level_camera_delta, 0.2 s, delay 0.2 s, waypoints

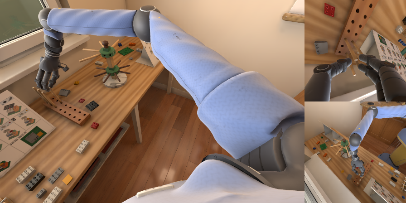R -586 517 552, -44 83 -35, -1 -39 -92, 18, tips 0 -21 176, 15 19 178, -15 19 178. Base. Camera 690, 0 76 65, 100 0 0

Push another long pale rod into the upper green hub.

R500506500500500500499t500500500i500501500m500501500 B499500500
